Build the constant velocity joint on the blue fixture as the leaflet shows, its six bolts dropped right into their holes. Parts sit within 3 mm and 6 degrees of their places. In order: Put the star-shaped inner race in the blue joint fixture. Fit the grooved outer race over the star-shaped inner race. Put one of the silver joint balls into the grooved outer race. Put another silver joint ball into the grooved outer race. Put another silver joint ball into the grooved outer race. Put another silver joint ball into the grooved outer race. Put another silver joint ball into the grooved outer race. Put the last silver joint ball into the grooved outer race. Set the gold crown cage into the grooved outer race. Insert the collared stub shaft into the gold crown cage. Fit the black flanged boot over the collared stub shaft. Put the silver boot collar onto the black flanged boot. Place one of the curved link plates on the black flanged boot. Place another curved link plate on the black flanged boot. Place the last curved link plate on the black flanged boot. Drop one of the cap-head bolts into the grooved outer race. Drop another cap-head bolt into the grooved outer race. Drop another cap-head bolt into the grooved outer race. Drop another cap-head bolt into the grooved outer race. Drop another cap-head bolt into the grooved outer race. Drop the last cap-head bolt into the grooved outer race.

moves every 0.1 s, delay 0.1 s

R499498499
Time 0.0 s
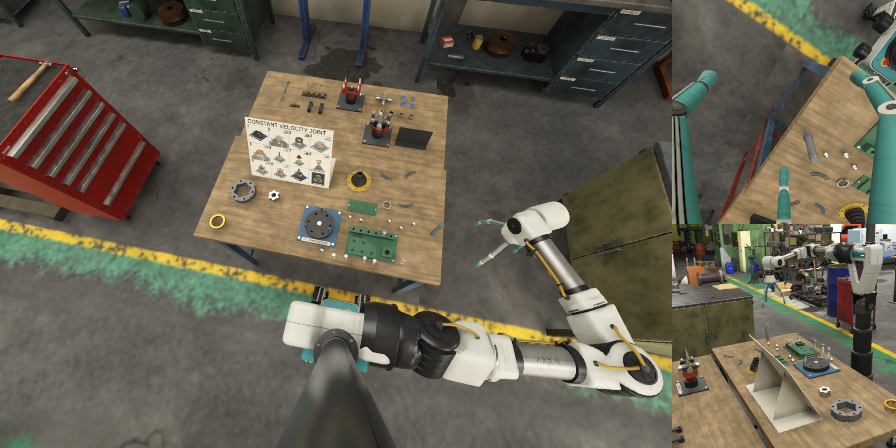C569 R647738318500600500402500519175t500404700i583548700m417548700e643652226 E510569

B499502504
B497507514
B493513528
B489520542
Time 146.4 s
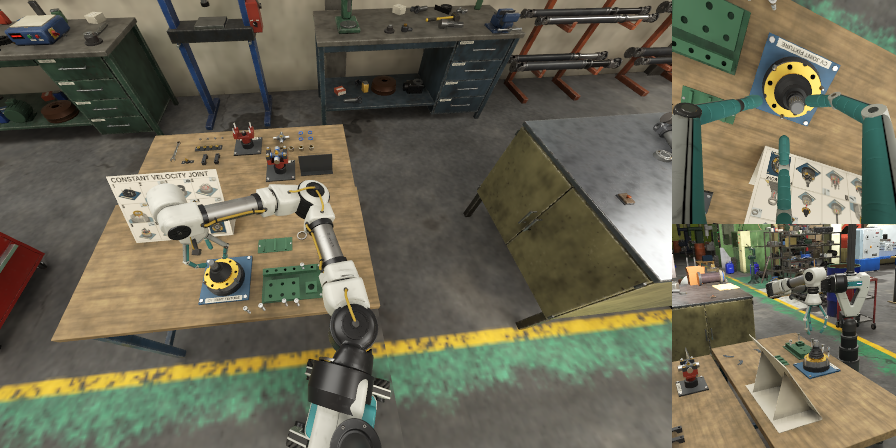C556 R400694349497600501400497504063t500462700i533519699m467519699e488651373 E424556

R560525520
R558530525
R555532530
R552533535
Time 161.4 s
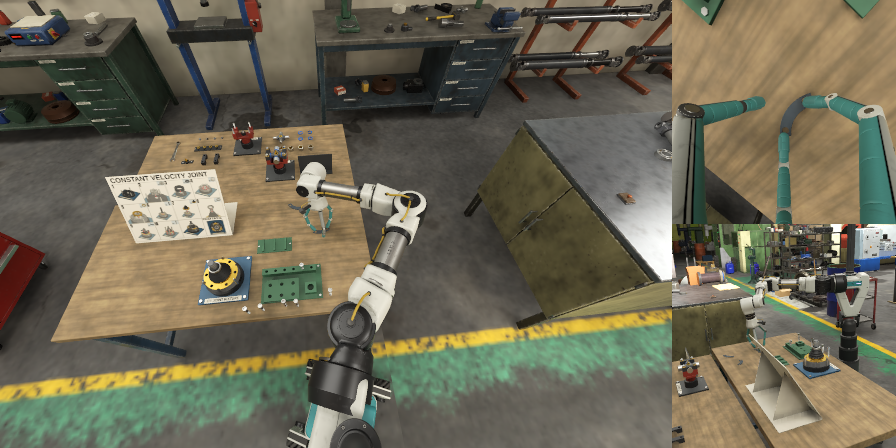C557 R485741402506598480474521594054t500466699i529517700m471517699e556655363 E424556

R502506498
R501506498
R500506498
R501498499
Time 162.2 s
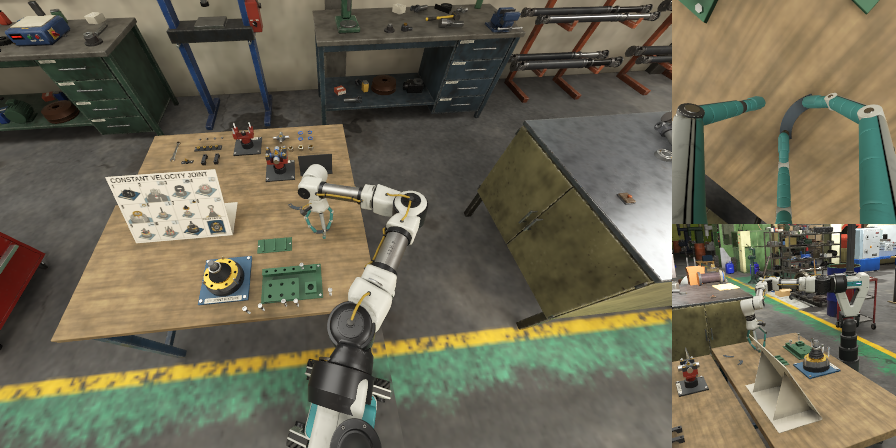C557 R485743402505598480474521594054t500466699i529517699m471516699e556654363 E424556

hold
R500501498
R500502498
R501503498
Rt500502500i498499500m502500500
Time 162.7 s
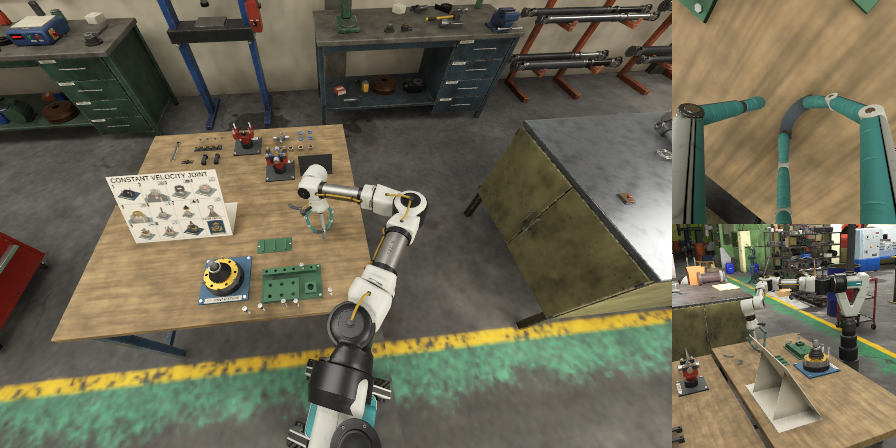C557 R485743402505598480474520594054t500466699i529517699m471516699e556654363 E424556

Rt500508501i493496501m507497501
R501502498t500501500i499500500m501500500
Rt500510497i486492497m514493497
Rt500525492i469483489m532482488
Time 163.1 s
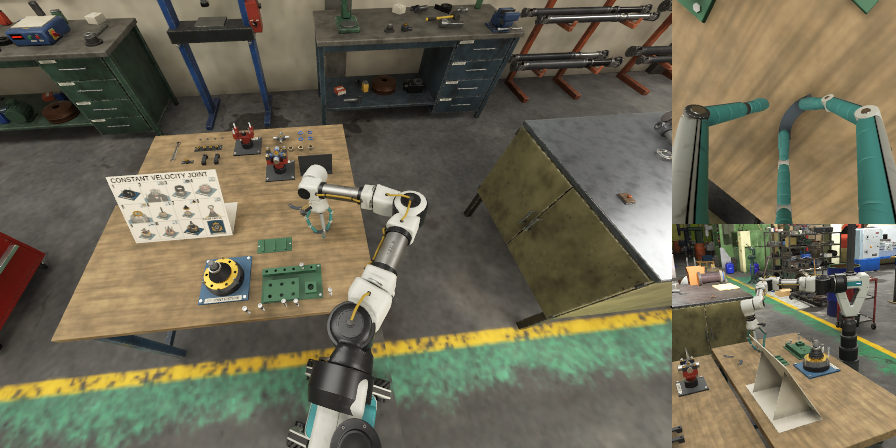C557 R485743402505598480474520594042t500472698i523513698m476513698e556654363 E424556

Rt500538486i455474479m546474478
Rt500529488i454478477m546478477
Rt500479509i498511503m501511503
Ri498518504m501518504
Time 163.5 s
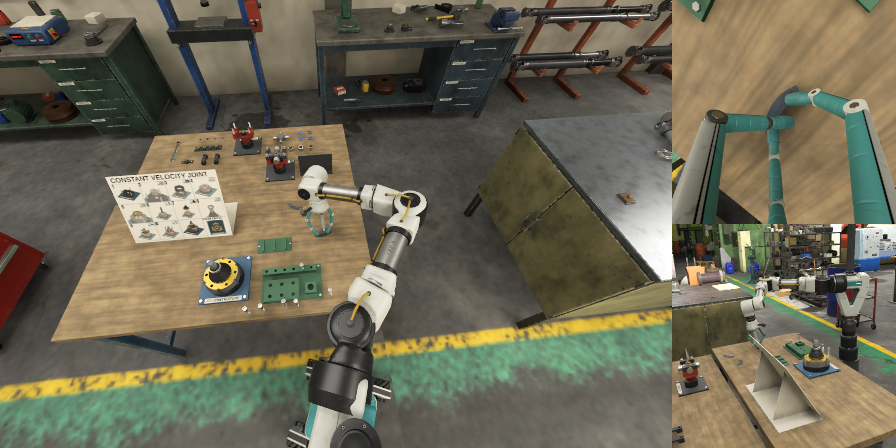C557 R485744402505598480474521594017t500501690i522498697m479498697e556654363 E424556

Ri498518503m501519503
Ri498512501
Ri498509501m502509501
R500501500m503507501
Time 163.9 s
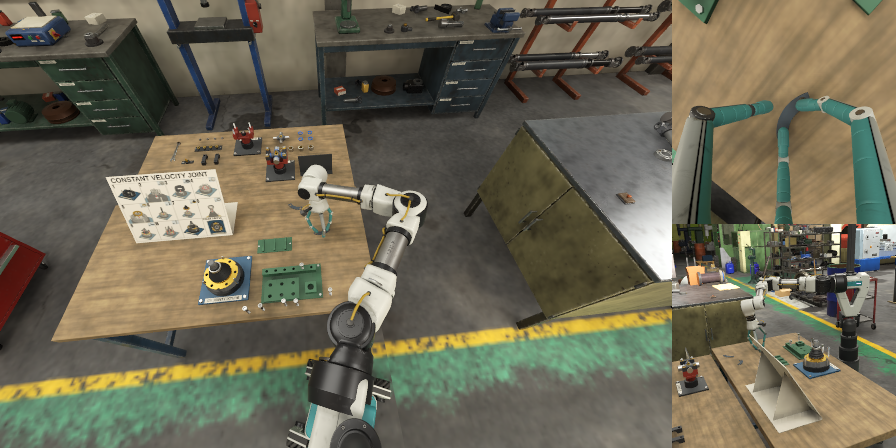C556 R485743402505598480474521594036t500477700i521513700m478513700e556654363 E424556

R501497500
R501492500i497504500
R501492500m504502500
Ri496499499m504499499
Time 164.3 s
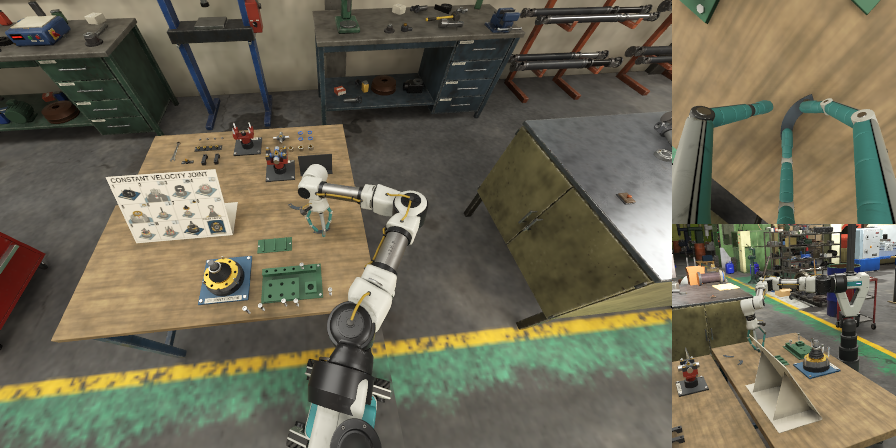C557 R485742402505598480474521594040t500477700i521518701m479518701e556654363 E424556

Ri496497499m504497499
R500497498i496496499m504496499
Ri496495498m505495498
Ri495495498m505495498
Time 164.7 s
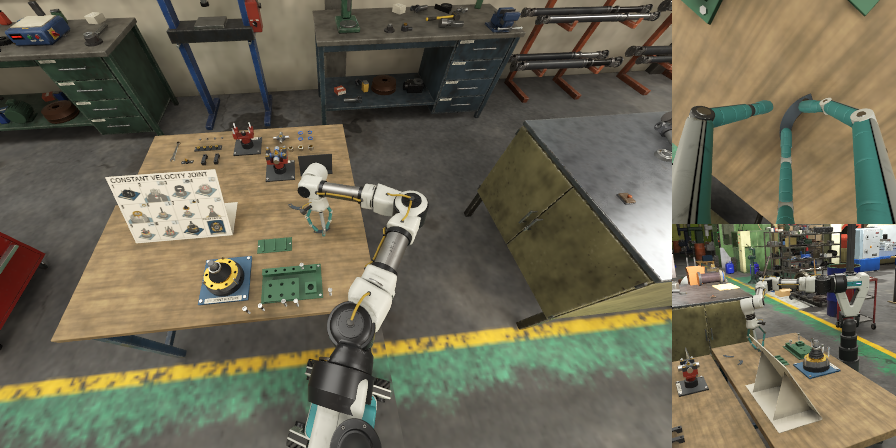C557 R485741402505598480474521594037t500477700i522515700m479515701e556654363 E424556

Rm505496498
Ri494497498m506497498
hold
hold
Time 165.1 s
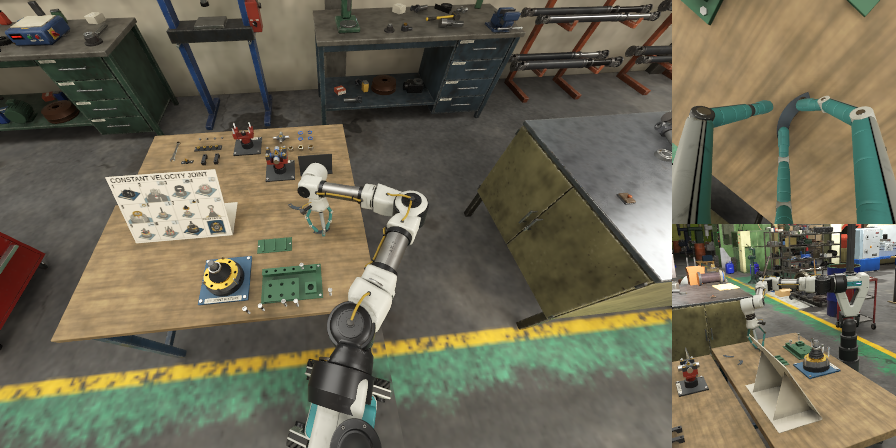C557 R485741401505598480474521594035t500477700i522511700m479512700e556654363 E424556

R496490494i493498499
R489482487500501500500m507498499
R477475475
R466474463500502500500i492499498
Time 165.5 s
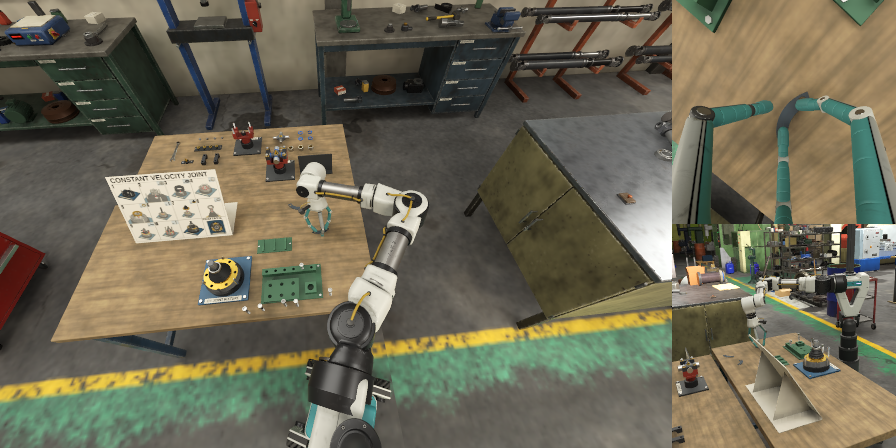C557 R482737398505598480475521595035t500477700i521511700m479511700e556654363 E424556

R457474454500502500500m508499498e485504508
R453474450500503500500
R452474448500503500500m509499498
R452475448i491499498
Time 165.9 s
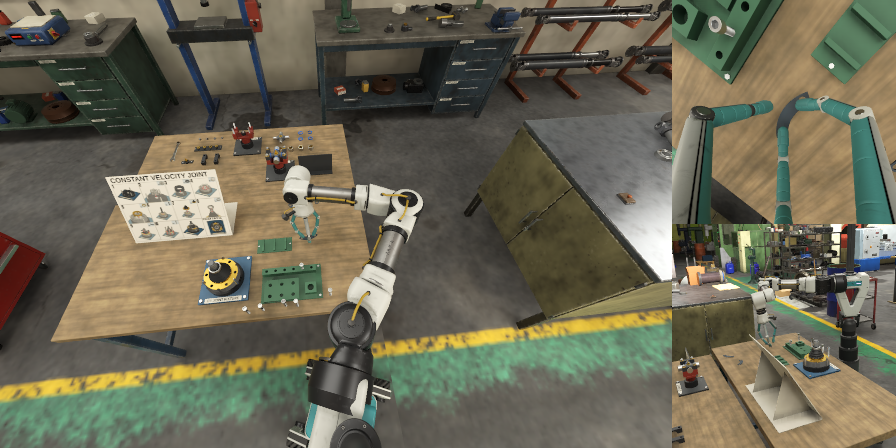C557 R467729384505598480478520595035t500477700i521511700m479511700e551655365 E424556

R451475447499503500500m509499497
R451476447499503500500
R451475447499503500500i490499498m510499497
R451475447499503500500
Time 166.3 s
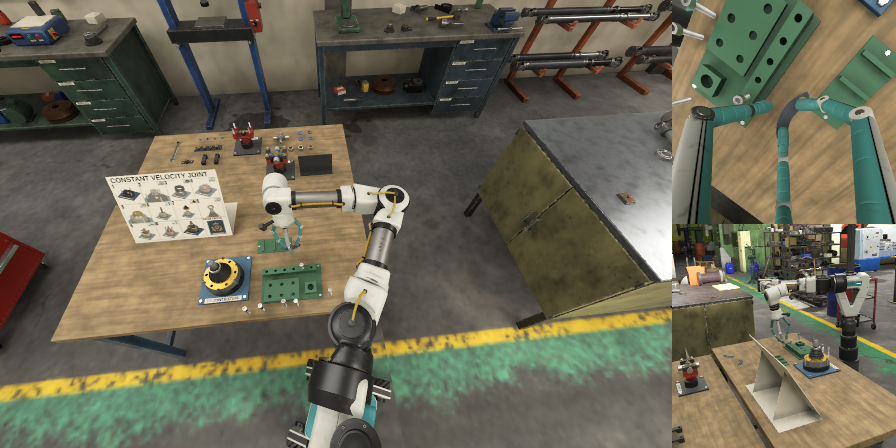C557 R451722367504598480481521596035t500477700i521511700m479511699e539655370 E424556

R450475449
R449475450500503500500i489499497m511499498
R446475453
R444475455500503500500
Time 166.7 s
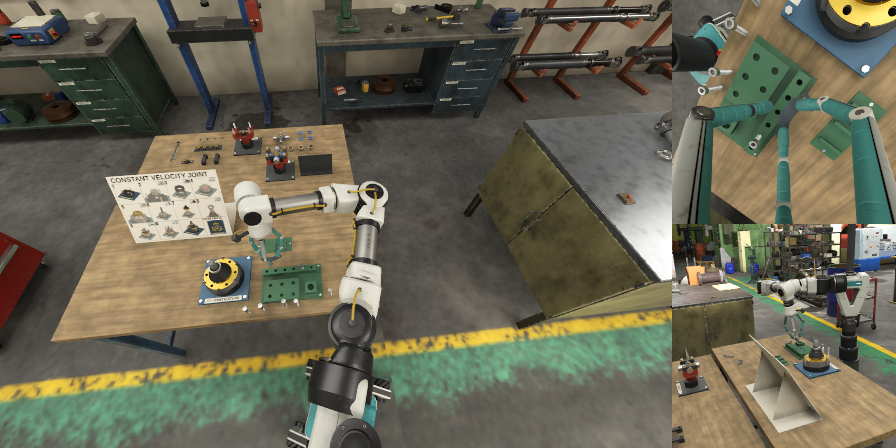C557 R434714352504598480484521596035t500477700i521512700m478512700e522655374 E424556

R442475458499503500500i488499497m512499497e437495504
R440475461
R438476466500503501500m513498497
R436480470500503501500
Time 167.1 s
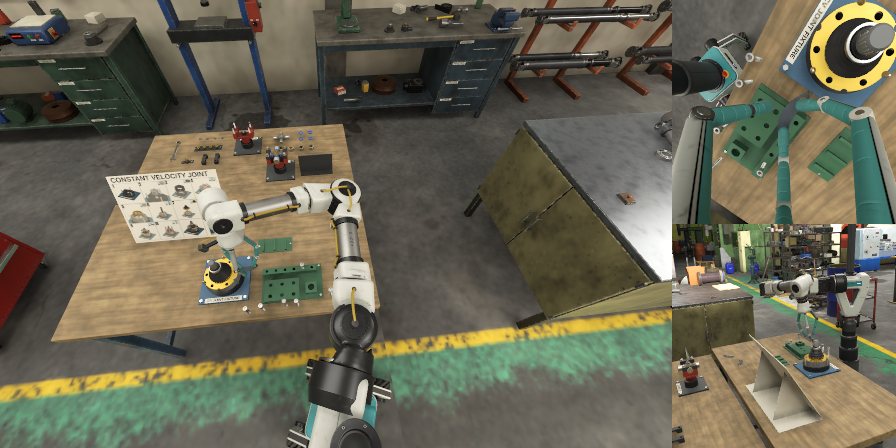C557 R415706340504598479486521597035t500477700i521512700m478512700e500653375 E424556

R437495474500503501500
R442511478i487498497m514498497
R454533484500502500500i487498496
R469548489500502500500m514498496
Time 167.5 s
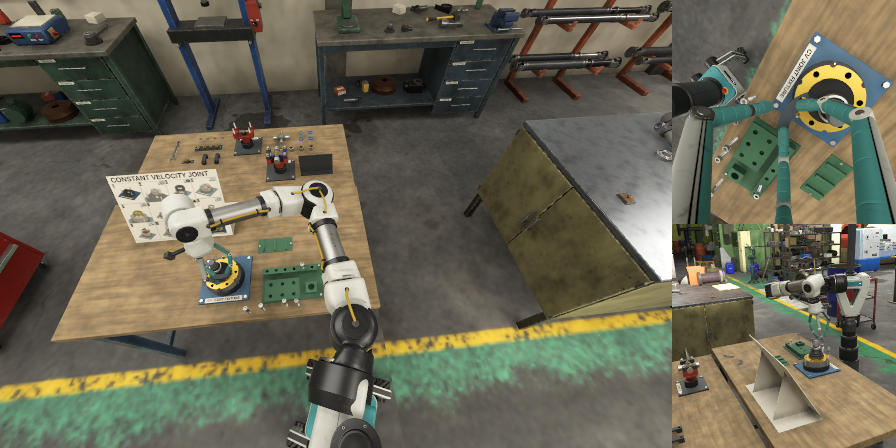C556 R396708333503598479489522597035t500477700i521512700m478512700e482653371 E424556

R483550493500502501500m515498496e491515497
R493542496i486498496
R498526498m515498496
Ri485498496
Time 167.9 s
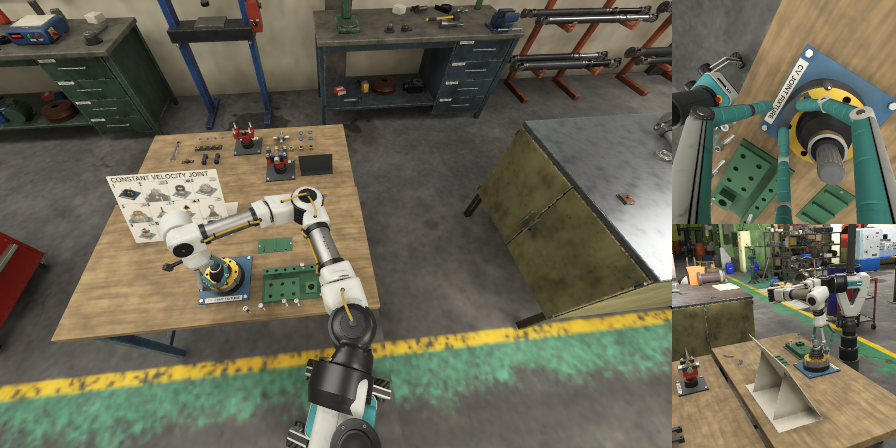C556 R392723332503598478491522597035t500477700i521512700m479512700e479658370 E424556

Rm516498496
hold
Ri484498496
Rm517497495
hold
Ri483498496
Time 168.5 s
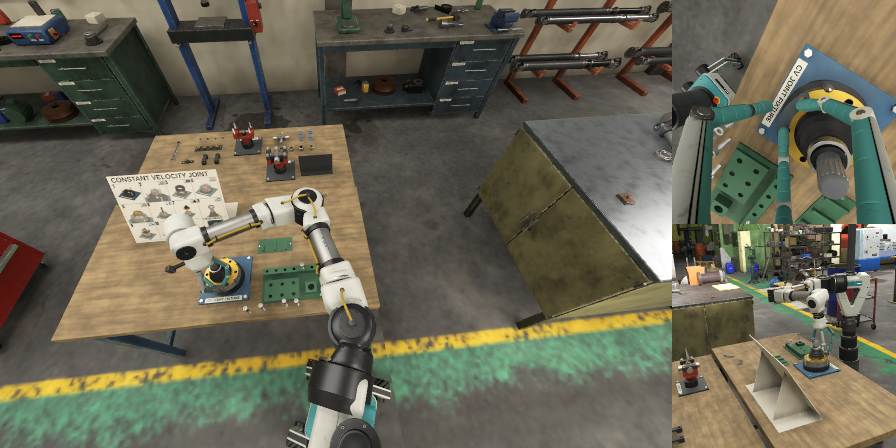C556 R391724332502598479491522597035t500477700i522512700m479512700e479658371 E424556

hold
R501498499i483497496m518497495
Ri482497495
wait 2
R501501499i481497495m519497495
R501504499
R501504499m519497494
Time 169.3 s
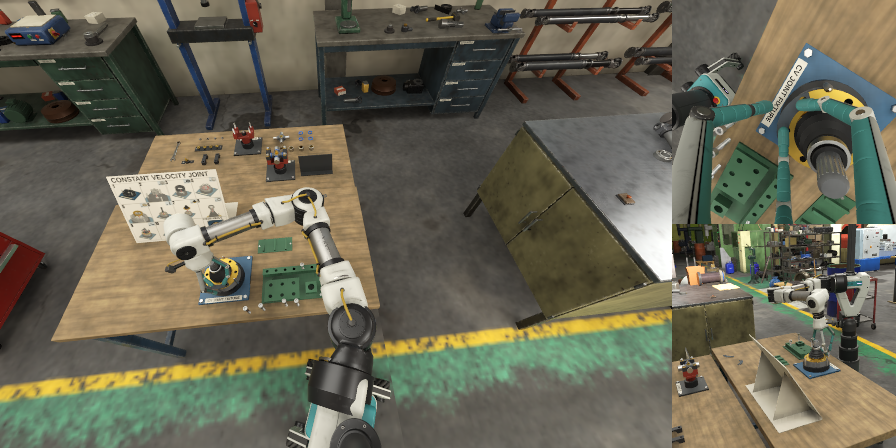C556 R391725332502598479491522597035t500477700i522512700m479512700e479658371 E424556

Ri480497495
Rm520497494
hold
Ri479496494
hold
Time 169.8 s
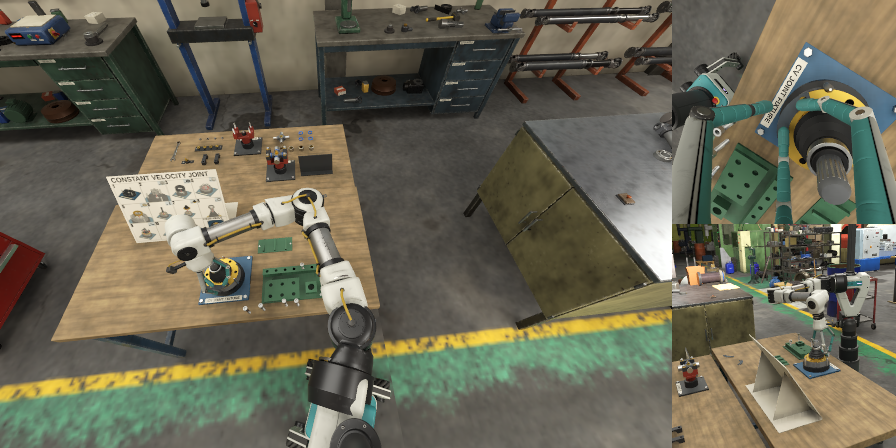C556 R391725332502598479491522597035t500477700i522512700m479512700e479659371 E424556

Rt500494500i484500495m515500495
R501499499t500490500i488502495m511503495
Rt500492500i490503495m510503495
Ri491502496m509502496
Ri492500497m508501498
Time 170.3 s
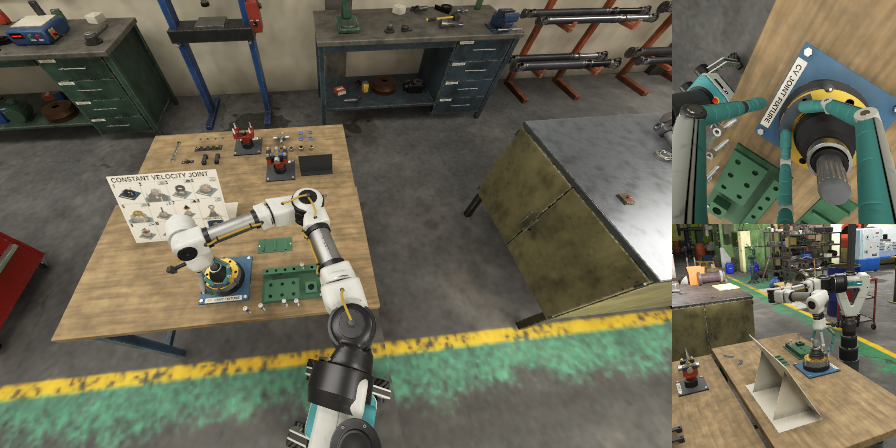C556 R391726332502598479491522597045t500468700i522516698m478516697e479659371 E424556

Ri493500498m506500499
Ri494499499m505499499
Ri496499499m504499499
Ri497499500m503499500
Ri499499500m502499500
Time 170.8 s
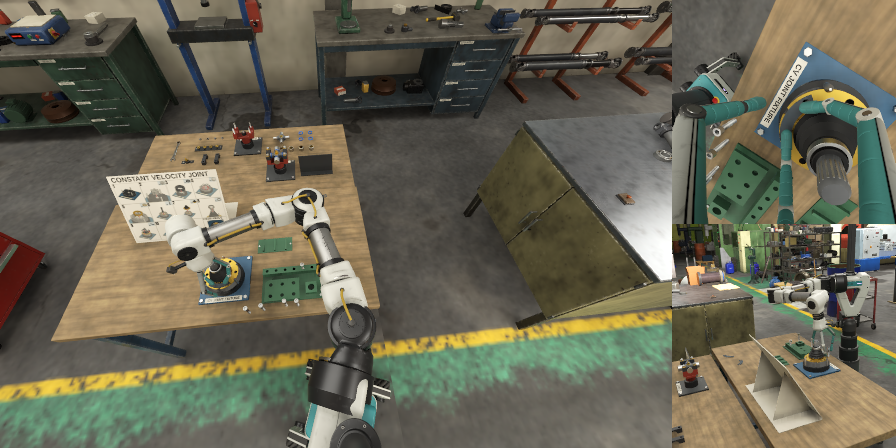C556 R391726332502598479491522597046t500468700i521517698m478517698e479659371 E424556

Ri500499501m501499501
Ri501499501m499499501
Ri502499501m497499501
Ri505500501m495500501
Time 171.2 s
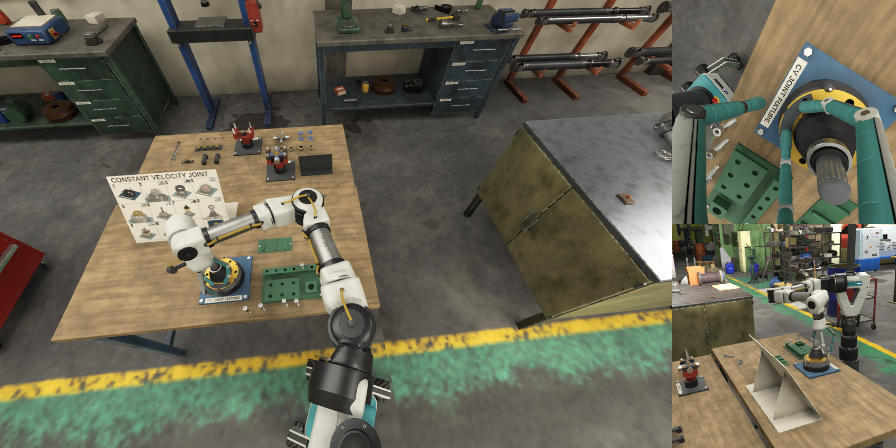C556 R391726332502598479491522597046t500468700i523516699m477515699e479659371 E424556

Ri505501501m495501501
hold
hold
hold
R501487498
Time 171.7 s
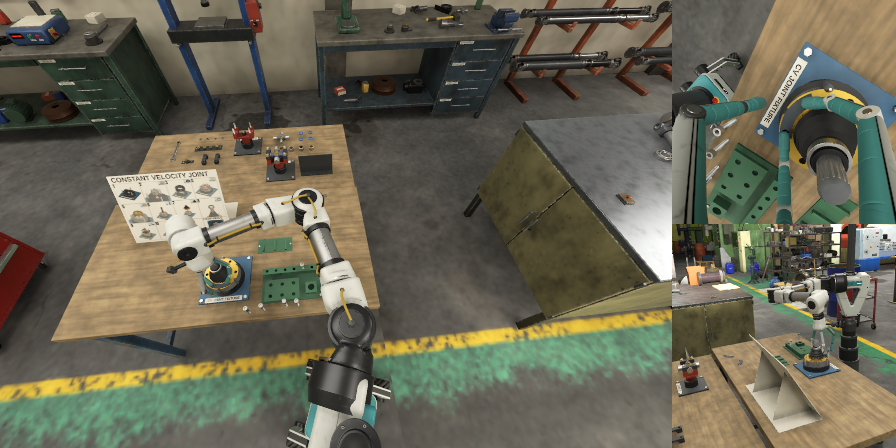C556 R391726332502598479491522597052t500468700i527516700m473516700e479659371 E424556

R501474499
R503456501500501501500
R507443504500503500500t500499500i502501500m498501500
R515437511500504500500
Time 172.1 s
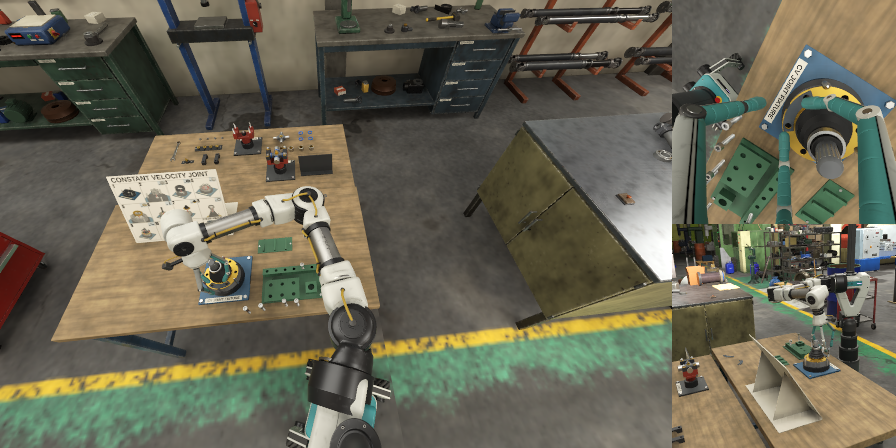C556 R392715333502598478492522597052t500467700i528517700m472517700e480655371 E424556

R524440519500505500500t500499500
R535457529500506500500
R544477537500507499500
R549497544500507499500
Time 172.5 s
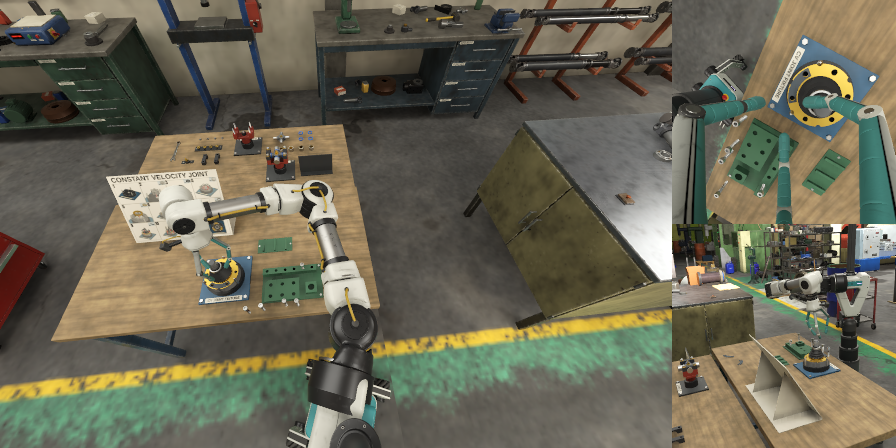C556 R401700341500598478498522598055t500466700i529517700m471517700e489652373 E424556

R549511548501507499500
R546519552501507500500
R543522555501506500500
R540523557500506500500
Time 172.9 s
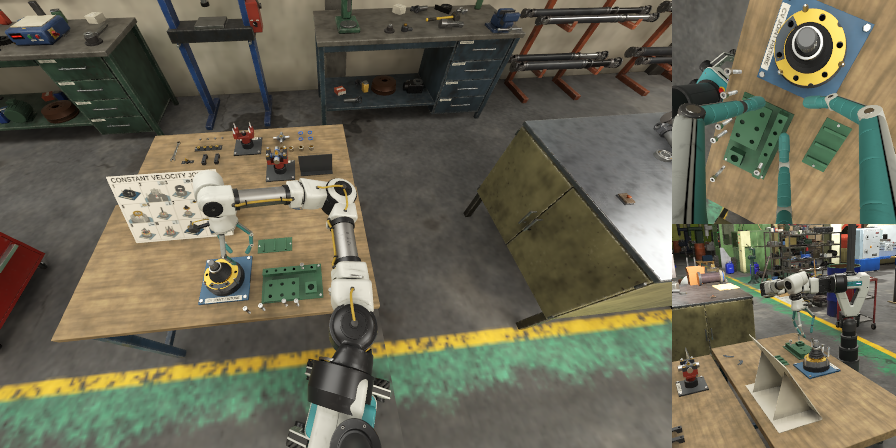C557 R416704357498598479505521598055t500466700i529517700m471517700e507654375 E424556

R537523559500507499500
R534523561501507499500
R531523562501507500500
R529523563501507500500
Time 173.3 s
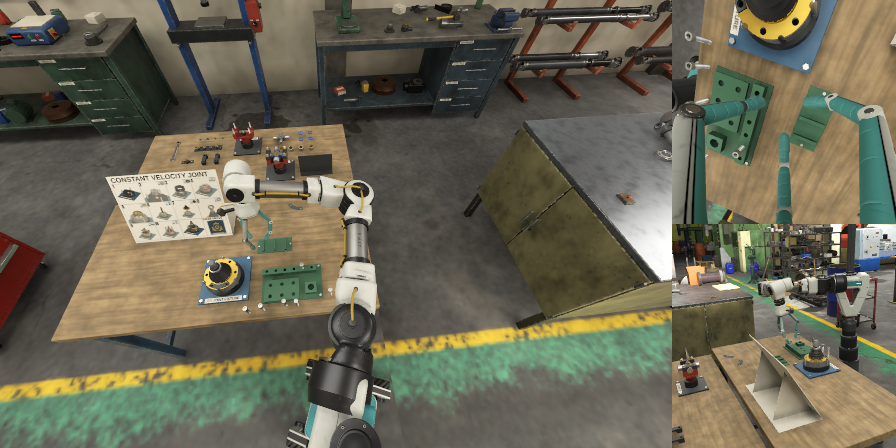C557 R427712377497598479513522597055t500466700i529517700m471517700e519655375 E424556

R528523564501507500500
R527523564501507500500
R527523565501507500500
R527523565501507500500
